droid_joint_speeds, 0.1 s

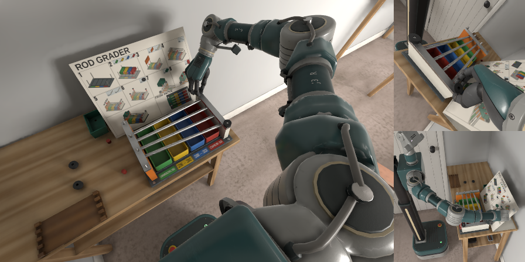R joints 86 52 -107 58 -45 84 69, 540 -322 108, -1 0 -100, -33 94 0, 21, tips 15 30 124, 25 66 125, 6 65 124, -10 43 56, -22 42 51. Torso joints 702. Base. Head -32 59. Camera 110 -41 628, 44 -27 -85, -53 -85 0

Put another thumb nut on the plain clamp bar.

[0.13, 0.75, -0.09, 1.11, -0.19, -1.57, 1.90, 0.94, 0.000, 0.000, 0.000, 0.000, 0.000, 0.000, 0.000, 0.000, 0.000, 0.000, 0.000, 0.000, 0.000, 0.000, 0.000, 0.000, 0.000, 0.000, 0.00, 0.00, 0.00]
